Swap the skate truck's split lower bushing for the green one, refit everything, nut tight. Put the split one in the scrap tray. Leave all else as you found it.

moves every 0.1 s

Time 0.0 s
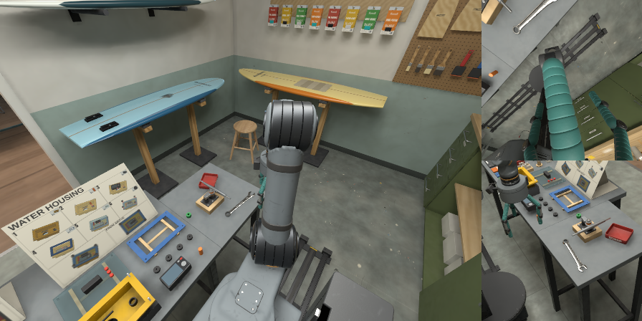C539 R529656381500600500559500581128e522550332

hold
B500496500
B500485500
B500469501
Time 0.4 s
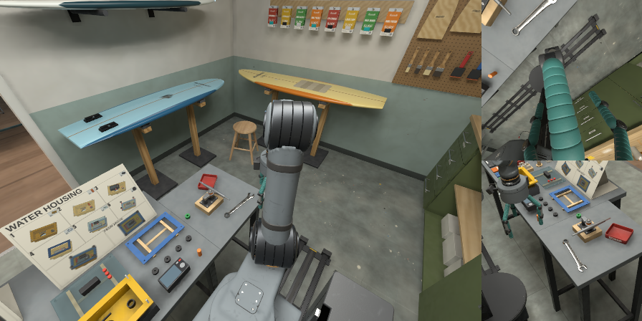C539 R529655381501600500559499581128e522550332

B500456501
B500447501
B499442501
B499442501
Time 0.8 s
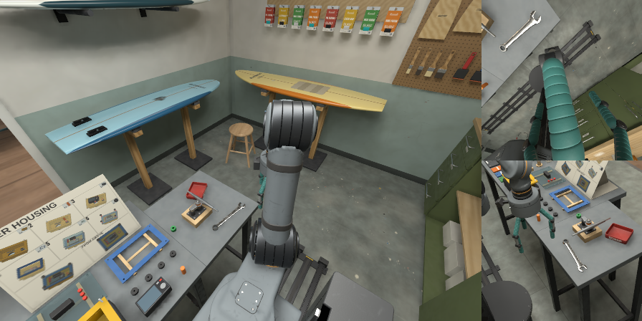C539 R529656381501600500559500581128e520550329

B500447500
B500456500
B500468501
B500483501
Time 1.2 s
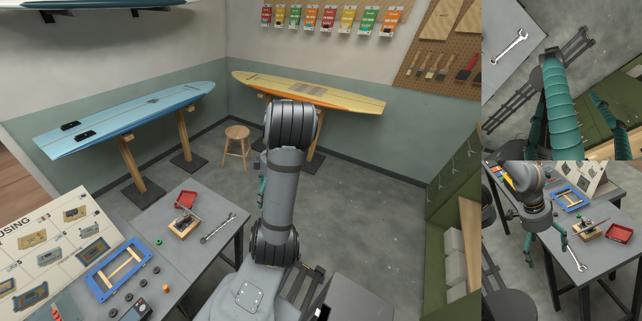C540 R529656380500600499559500581128e521550330

hold
hold
hold
hold
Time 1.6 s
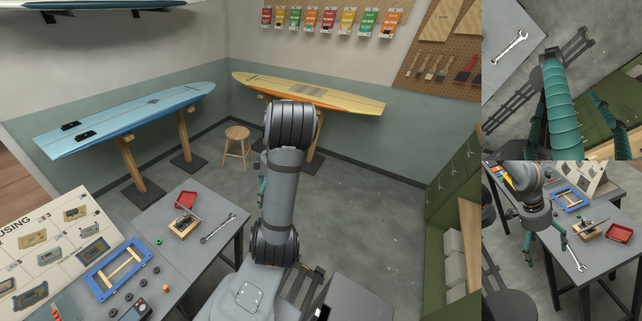C539 R529656381500600500559500581128e522550332

hold
hold
hold
R494501500500506500460
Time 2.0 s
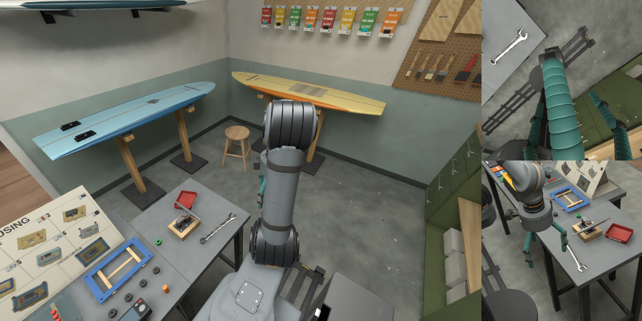C539 R529656381500600500560500580128e522550332

R486503501500515500460
R472505503500527500460
R460506504500538500460
R452508503500547500460
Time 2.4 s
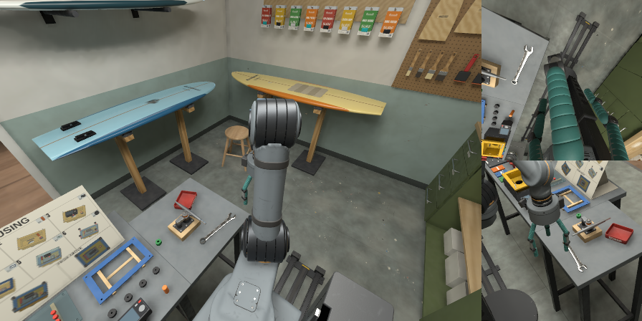C539 R515658382500600500589500545103e515550334

R449509504500552500460
R448509504500553500460
R447509504500553500460
R447509504500554500460
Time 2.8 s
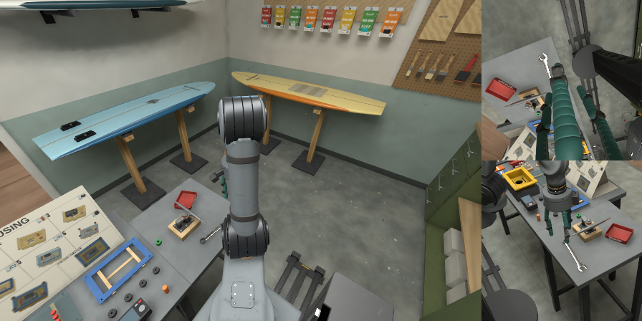C539 R492662383500600499595499468067e500550338

R447509504500554500460
R447509505501553500467
R447509504501553500500
R447509504500554500500
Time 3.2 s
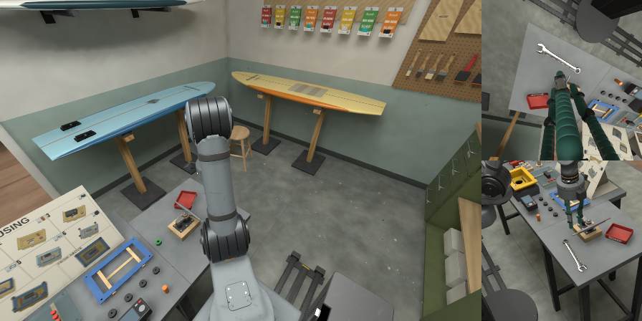C539 R469666385500600499542499409031e483553343

R447508504500554500500
R447509504501554500500
R448509504501553500500
R451508504501550500500
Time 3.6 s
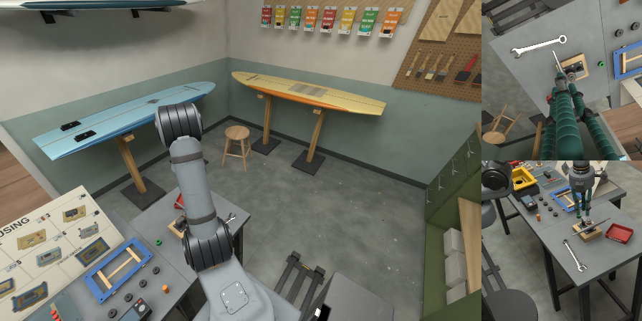C539 R447670387500600499464499407030e466558346

R457507503501544500500
R469505503501532501500e482508503
R481503502501520501500
R493501501500510501500
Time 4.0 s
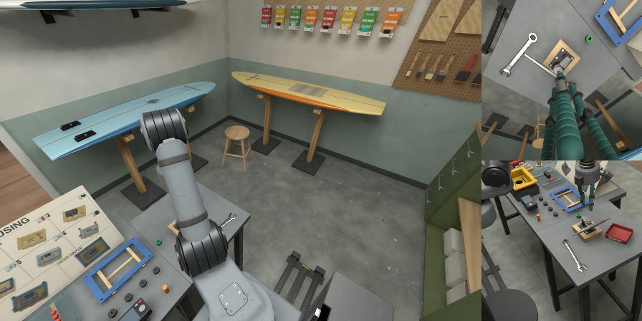C540 R435672388500600500429500430029e456562347

R498500500
hold
R500500500501499500500
hold
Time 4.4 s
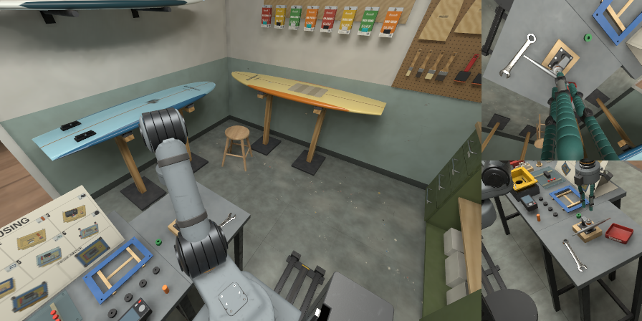C540 R434672388500600500429500430029e456562347

R500500500
R500501500500499500500
R501506500500492500500
R502512500500482500500
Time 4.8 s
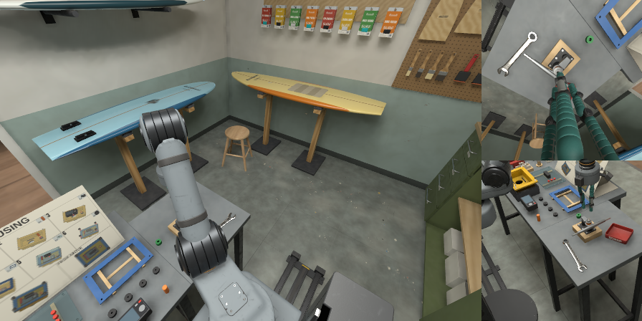C539 R435674388500600500435500424030e456562347

R503522501500467500500
R504528501500458500500
R503525501500463500500
R502516501500475500500
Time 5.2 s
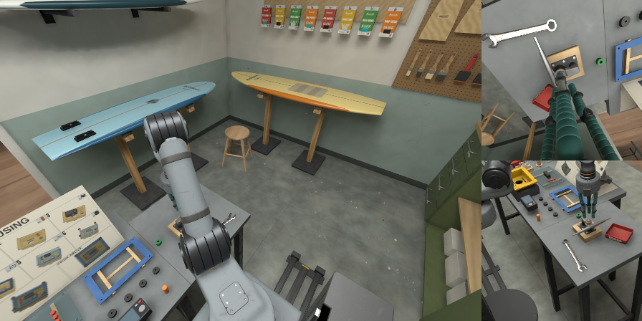C540 R436684388500600499482500402030e455566353

R502508500500487500500
hold
hold
hold
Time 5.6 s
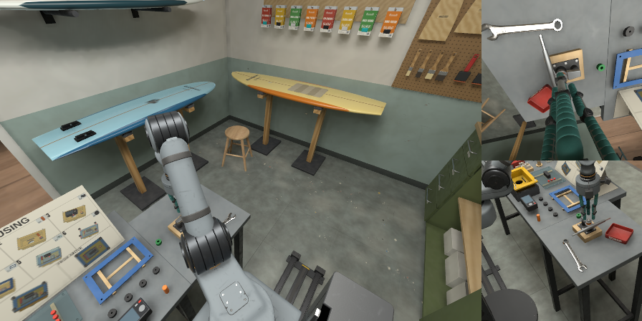C539 R436686388500600500489500401030e455567354

R499506499
R499512499
R499513499
R500510500
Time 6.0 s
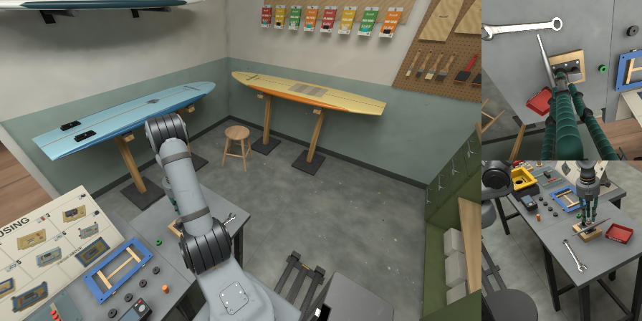C540 R436690388500600499489499401029e453569356

R500506500
R500502500501499501500
hold
R501500500500500500500
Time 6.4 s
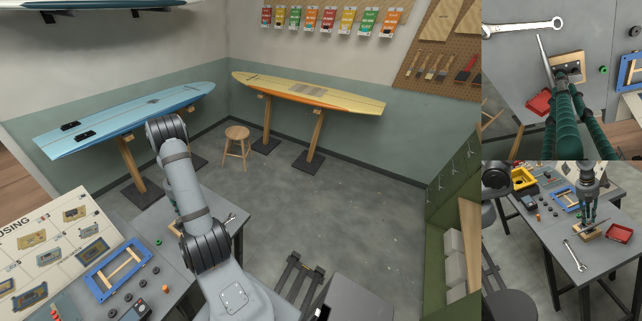C539 R436691388500600500490500400030e453570357

hold
hold
R500500500500500500470
hold
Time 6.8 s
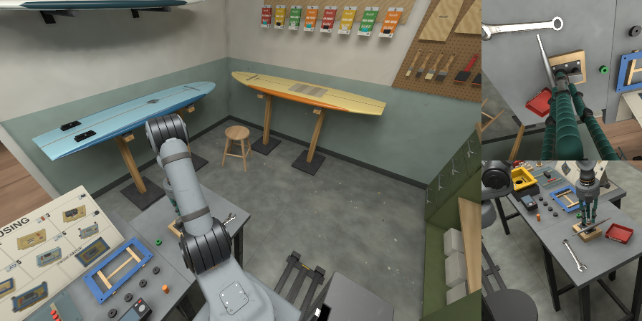C539 R436691388500600500490500401028e453570357

hold
hold
hold
hold
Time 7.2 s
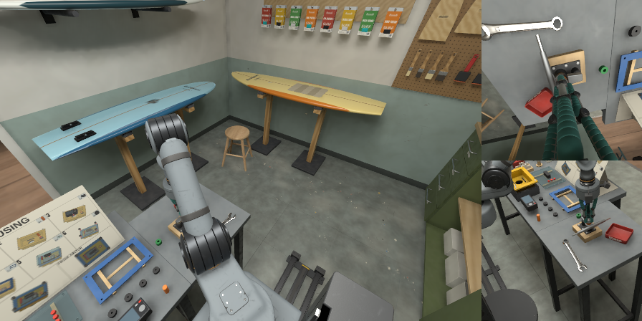C539 R436691388500600500490500401016e453570357

hold
hold
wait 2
R500500501500496500500
R500500501500491500500
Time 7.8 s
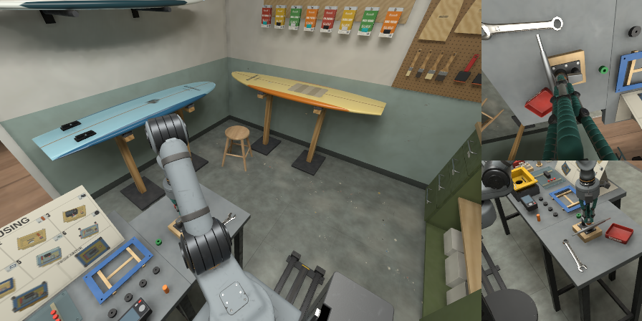C539 R436691388500600500492500400016e453570357

R500499501500481500500
R500499501500470500500
R500499501501457500500
R500499501501448500500
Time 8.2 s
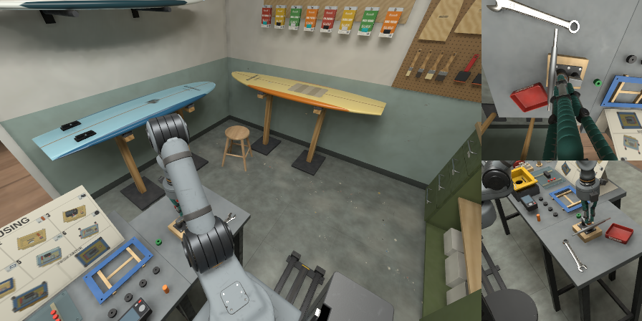C539 R436691388500600500534500406016e454570357

R500499501500444500500
R500499501500444500500
R500499501500444500500
R500499501500444500500
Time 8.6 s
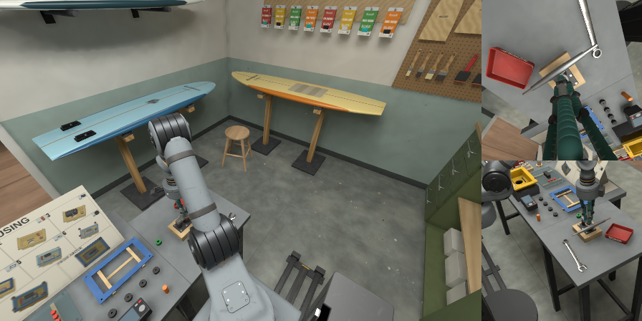C539 R436691388500600500593499462016e455570358

R500499501500444501500
R500499501500444501500
R500499501500444500500
R500499501501444500500
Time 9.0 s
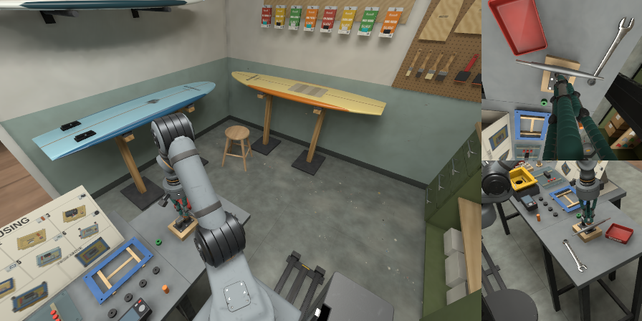C539 R436691388500600500590500544016e456570358

R500499500501444500500
R500499501500443500500
R500499501500444500500
R500499500500444500500
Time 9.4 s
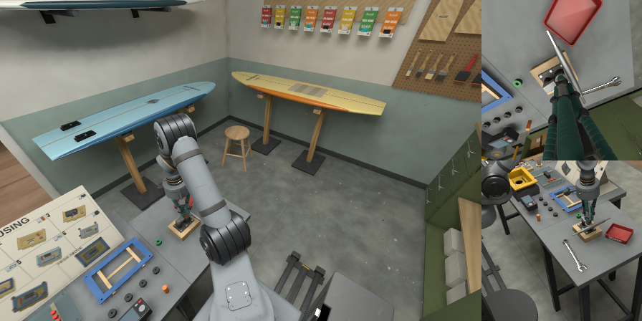C539 R436691388500600500527500596016e458571359

R500499500501444500500
R500499500501444500500
R500499500500444500500
R500499500500444500500
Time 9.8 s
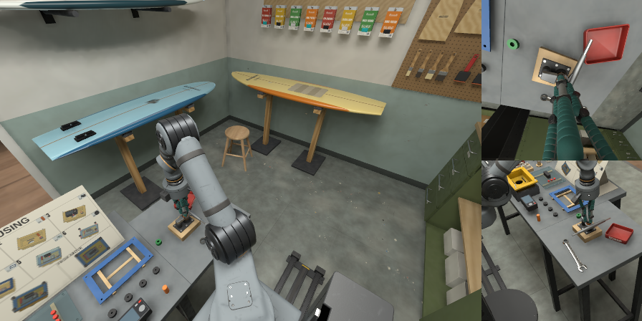C539 R436691388500600500446500584016e459571359

R500499500500444500500
R500499500500444500500
R500499500500444500500
R500499500500448501500
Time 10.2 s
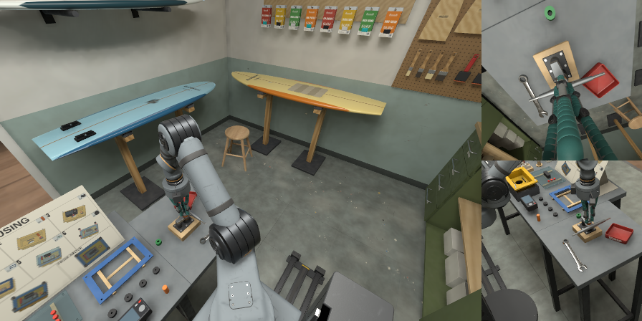C539 R436691388500600500401500516016e461572359

R500499500500468501500
R500499500501489500500
R500499500501498500500
hold
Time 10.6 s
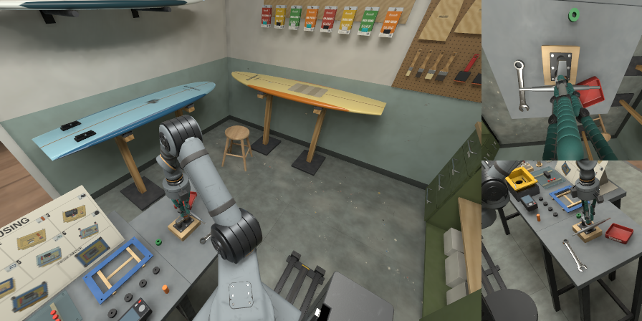C539 R436691388500600500401500487016e461572358

hold
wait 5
R500498500500501500510
R500498500500503500509
R500499500500506500500
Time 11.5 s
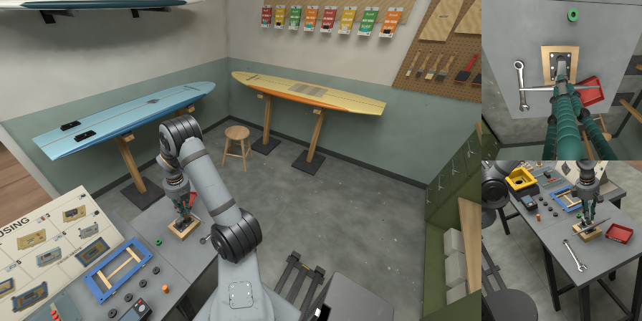C539 R436690388500600500401500489022e461572358

R500501500500509500500
R500501500500517500500
R501500500500528500500
R500500500500542500500e502501500
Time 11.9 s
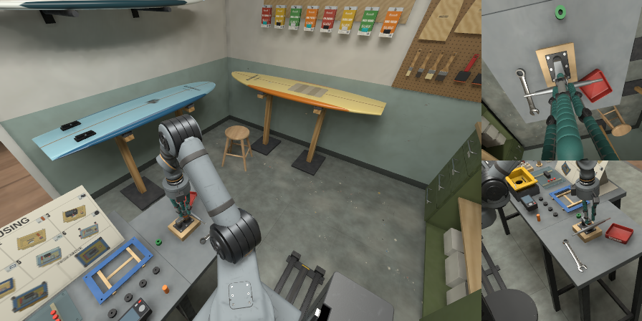C540 R436691388500600500401500515025e461572358

R500500499499553500500
R501500500499558500500
R500500500500559500500
R499500500500560500500
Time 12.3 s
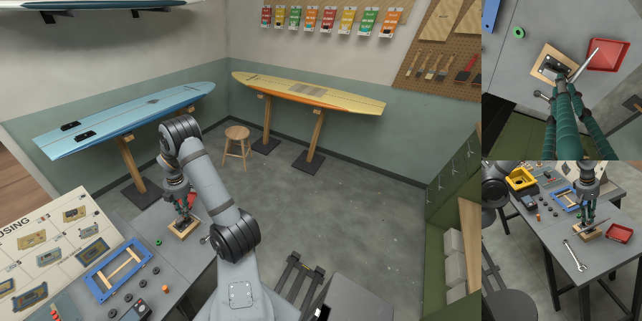C540 R436691388500600500445500583025e460572358

R500500500500560500500
R500500500500560500500
R500500500500559500500
R500500500500559500500
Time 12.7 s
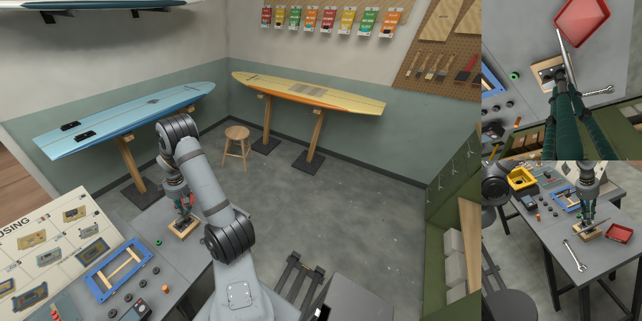C539 R436691388500600500531500595025e459571358

R500500500500560500500
R500500500500560500500
R500500500500560500500
R500500500500559500500
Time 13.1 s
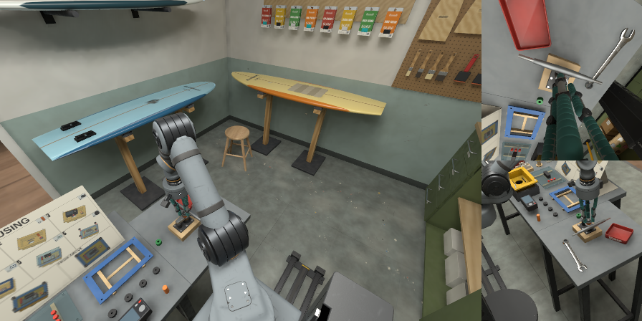C539 R436691388500600500594500535025e457570358

R500500500499559500500
R500500500500560500500
R500500500500560499500
R500499500500559499500
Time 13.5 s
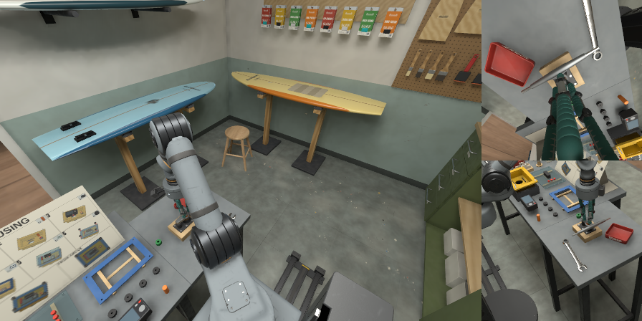C540 R436691388500600500591500459025e455570358

R500500500500559500500
R500500500500559500500
R500500500500559500500
R500500500500560499500
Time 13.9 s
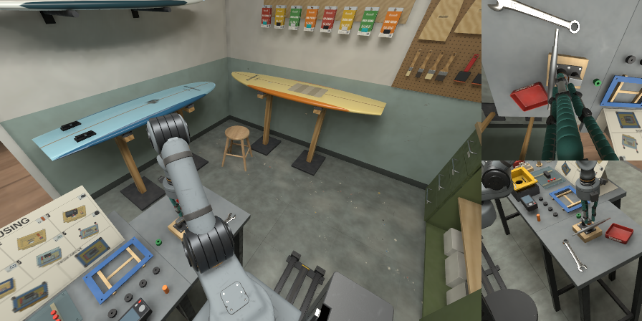C539 R436691388500600499525500403025e454570357

R500500500500556499500
R499500500500535500500
hold
hold
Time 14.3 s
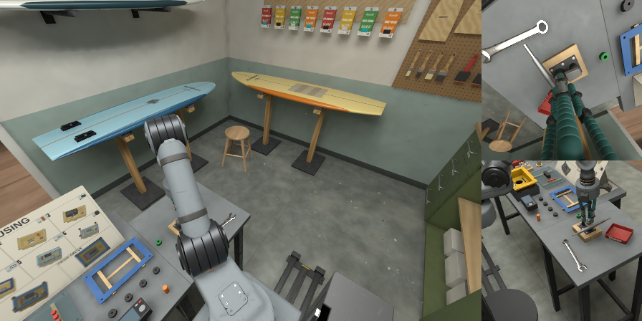C539 R436691388499600500461499408025e453570356

hold
hold
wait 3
R500501500
hold
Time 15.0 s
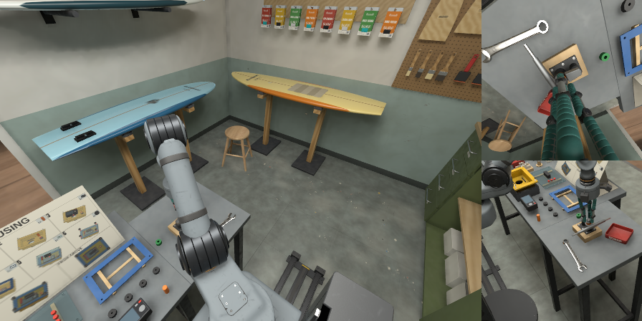C539 R436691388500600500462499407025e452570356

hold
hold
R500500500500499500485
R500500500500498500500
R500500500500495500500
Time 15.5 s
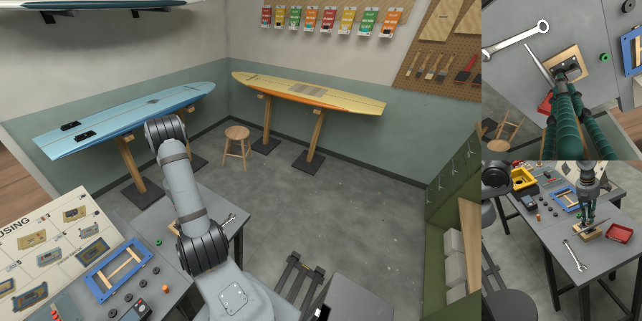C539 R436691388500600500463499407021e452570356

R500500500500491500500
R500499500501482500500
R500499500501472500500
R500499500500458500500
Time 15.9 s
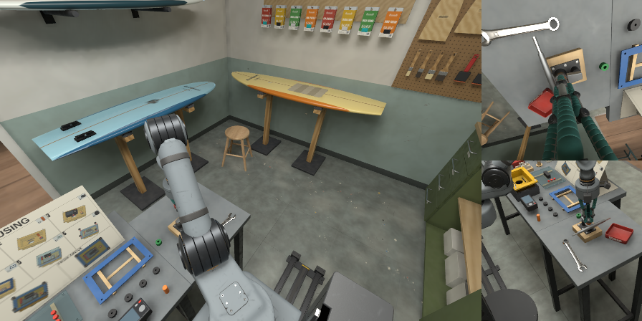C540 R436691388500600500489500401016e453570356

R500499500500447500500
R500499500500442500500
R500499500500441500500
R500499500500440500500
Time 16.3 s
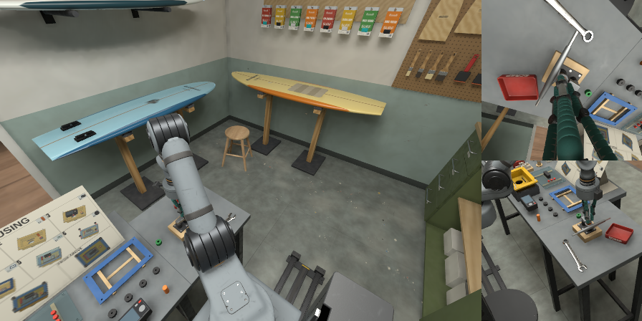C540 R436691388500600500566500425016e454570357

R500499500500440500500e507501502
R500499500500440500500
R500499500500441501500
R500499500500441501500
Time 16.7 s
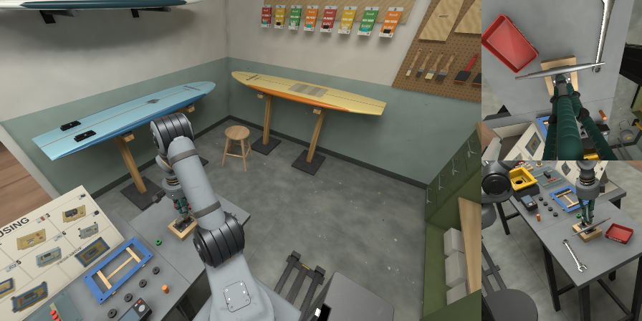C540 R436691388500600500600500506016e456570358

R500499500500441500500
R500499500500440500500
R500499500500440500500
R500499500501441500500
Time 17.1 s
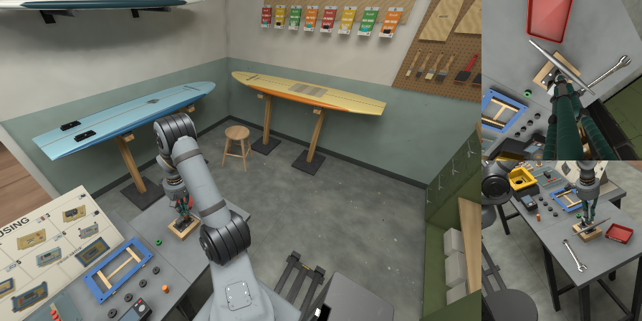C540 R436691388500600500558500581016e458571358

R500499499501441500500
R500499499500440500500
R500499499500440500500
R500499499500441500500
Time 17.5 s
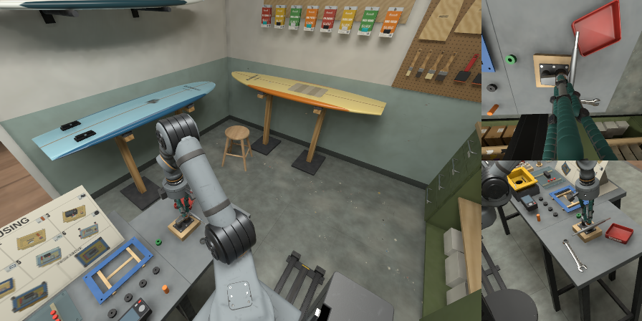C540 R436691388500600500473500596016e460571358

R500499499500441500500
R500499499500440500500
R500499499500440500500
R500499499501440500500
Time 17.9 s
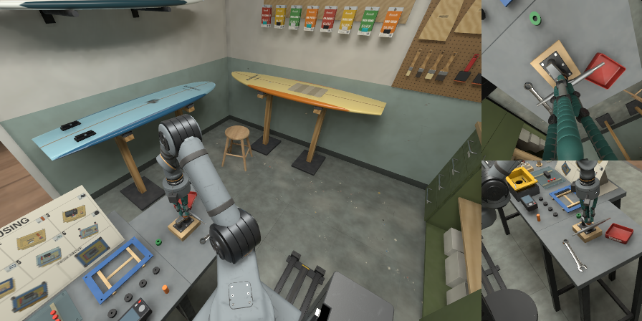C540 R436691388500600500408500539016e461572358

R500499499501445500500
R500499499500466500500
R500500499500488500500
R500500499500498500500
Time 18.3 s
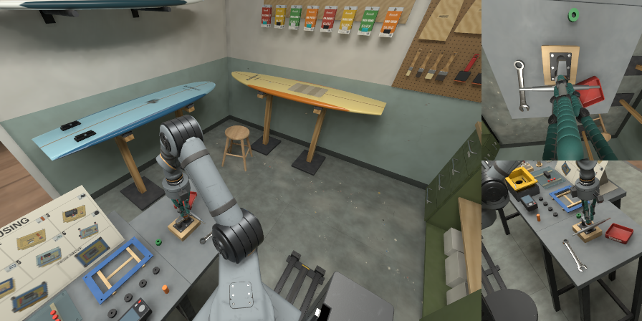C540 R436691388500600500401500487016e462572358

hold
R500500499500501500510
R500500499500502500508
R500500499499503500500
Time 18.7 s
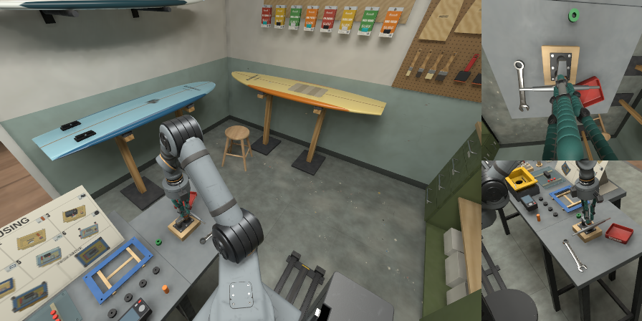C540 R436691388500600500401500487018e461572358

R500499500499505500500
R500500501500509500500
R500500501500518500500
R500500500500528500500
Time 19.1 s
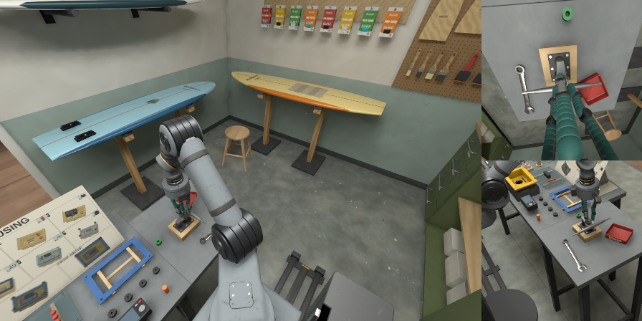C539 R436690388500600500400500503025e461572358

R500500500500542500500
R500500500500553500500
R500500500500558500500
R500500500500560500500
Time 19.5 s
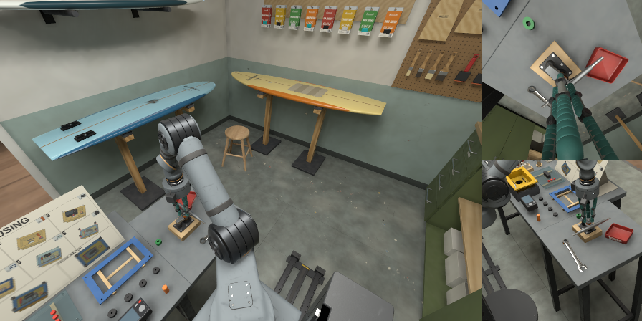C539 R436690388500600500428500569024e460571358

R500500500500560500500
R500500500500559499500
R500500500499559499500
R500500500500560500500e500500500
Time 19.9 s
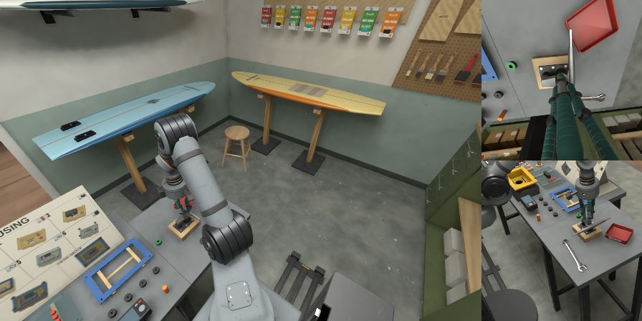C539 R436690388500600500509500600024e458571358

R500500500500560500500
R501500500500559500500
R500500500500560500500
R499500500500560500500
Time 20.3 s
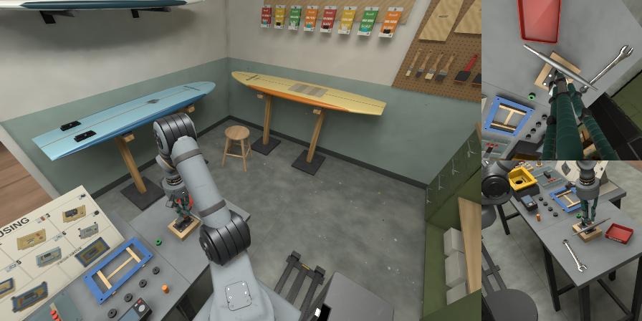C539 R436691388500600500583500555024e458570358

R500500500500559500500
R500500500500559500500
R500500500500560500500
R500500500500560500500
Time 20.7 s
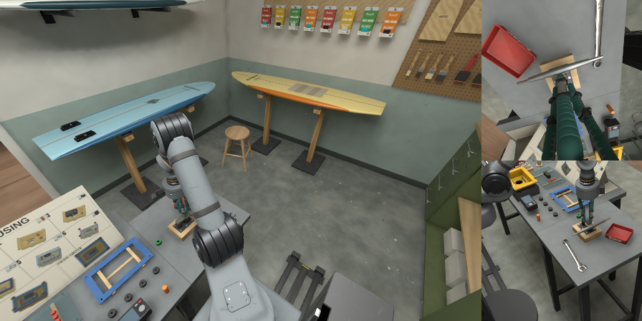C539 R436691388500600499595500469024e456570358

R500500500500559499500
R500500500500559499500
R500500501500560500500
R500500500500560500500
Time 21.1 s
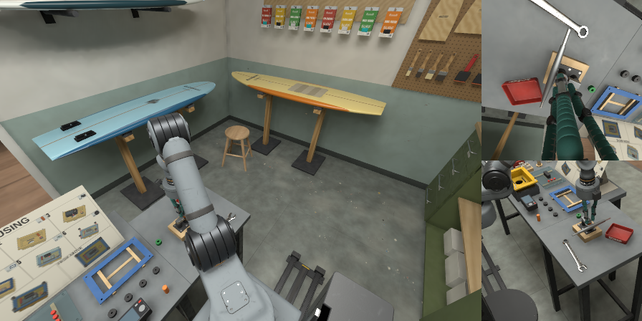C539 R436691388500600499536500407024e454570357

R500500500500559499500
R500500500500555499500
R500500500500535499500
hold
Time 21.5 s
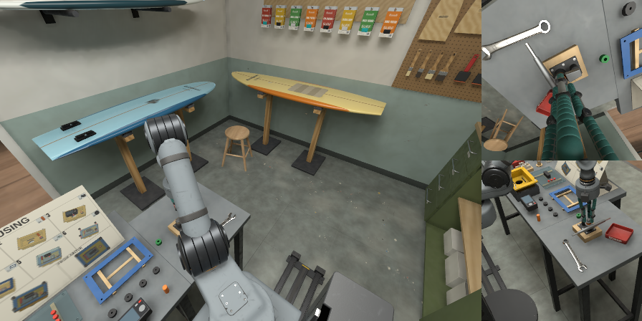C539 R436691388500600499463499407024e453570356

hold
hold
R499500500501499500485
R499500500500497500500
